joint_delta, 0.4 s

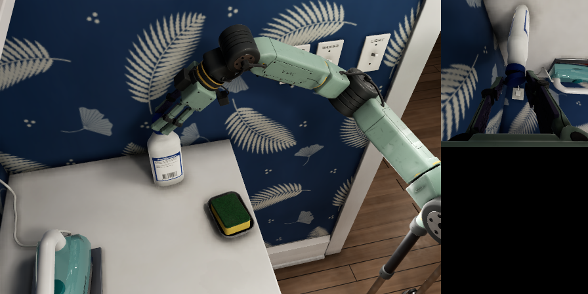R joints 74 104 -60 80 -96 82 -168, 815 -327 229, 66 -15 -73, 10 99 -11, 43. Torso joints 608. Camera 835 350 848, -15 -66 -73, -98 22 0

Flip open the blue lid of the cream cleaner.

R521529458597399474519490
